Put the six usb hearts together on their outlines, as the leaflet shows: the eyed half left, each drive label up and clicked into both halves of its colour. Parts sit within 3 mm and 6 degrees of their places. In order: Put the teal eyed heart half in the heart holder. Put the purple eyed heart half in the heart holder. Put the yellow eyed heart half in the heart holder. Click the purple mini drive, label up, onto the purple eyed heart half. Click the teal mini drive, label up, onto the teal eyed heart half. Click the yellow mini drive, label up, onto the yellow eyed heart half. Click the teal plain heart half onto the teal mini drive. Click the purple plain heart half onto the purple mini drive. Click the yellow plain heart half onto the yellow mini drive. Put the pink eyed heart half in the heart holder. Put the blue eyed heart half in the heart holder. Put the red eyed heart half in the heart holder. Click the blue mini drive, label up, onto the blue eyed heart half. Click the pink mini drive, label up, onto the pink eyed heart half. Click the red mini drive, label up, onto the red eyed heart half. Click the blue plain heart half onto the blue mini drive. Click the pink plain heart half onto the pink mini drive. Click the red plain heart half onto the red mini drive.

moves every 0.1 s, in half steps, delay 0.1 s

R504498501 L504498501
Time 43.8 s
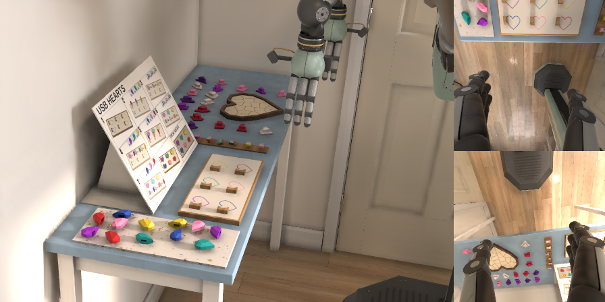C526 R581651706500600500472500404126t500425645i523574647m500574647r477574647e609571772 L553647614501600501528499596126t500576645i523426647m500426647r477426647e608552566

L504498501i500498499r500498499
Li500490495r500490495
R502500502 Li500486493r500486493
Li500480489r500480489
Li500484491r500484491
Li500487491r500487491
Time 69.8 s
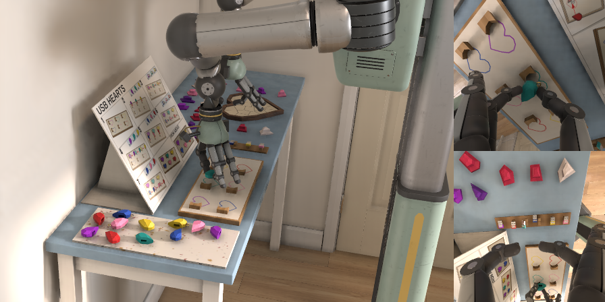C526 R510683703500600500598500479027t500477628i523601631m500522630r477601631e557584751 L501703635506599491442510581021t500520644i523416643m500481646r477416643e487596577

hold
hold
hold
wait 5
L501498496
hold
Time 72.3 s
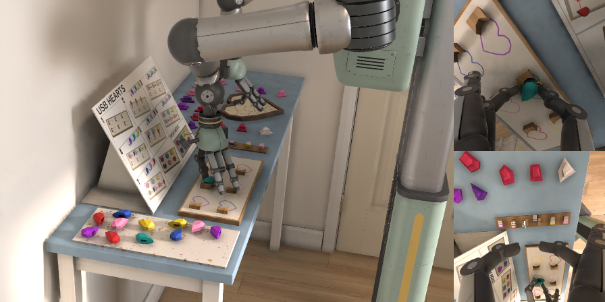C526 R510683703500600500598500479027t500477628i523601631m500522630r477601631e557584751 L500708634505599492443510582030t500525645i523414642m500477646r477414642e488598577

Li500489492r500489492
L502498498i500489492r500489492
L502496498
L502496498500506500500i500496497r500496497
L504498499500512500500i500497498r500497498
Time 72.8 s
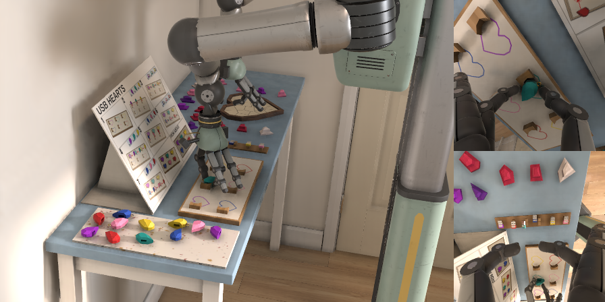C526 R510683703500600500598500479027t500477628i523601631m500522630r477601631e557584751 L500707634505599492444510582032t500526645i523401632m500476646r477401632e488598577

L510500500502518500500i500498498r500498498
L516498498500524500500t500501500i500498498r500498498
L519498496500526500500i500497497r500497497
L517498494500524500500
L510498490500518500500
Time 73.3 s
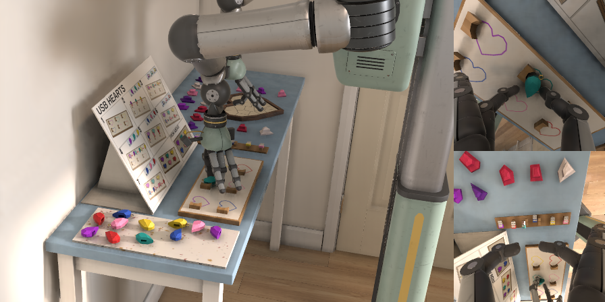C526 R510683703500600500598500479027t500477628i523601631m500522630r477601631e557584751 L504707634504600491461510592033t500526645i523400632m500476646r477400632e488597579

L504498489500510500500i500496496r500496496
L499500488
L493500489500502500500i500497497
L492498492
L494498493
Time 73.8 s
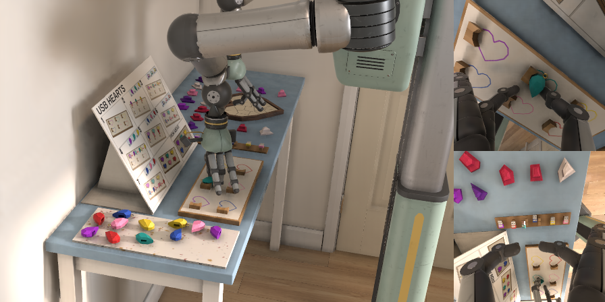C526 R510683702500600500598500479027t500477628i523601631m500522630r477601631e557584751 L503707632503599490468510594033t500527645i523400632m500476646r477400632e487596578

Li500497498
Lt500499500
L502498502i500496497
L503498505i500498498
hold
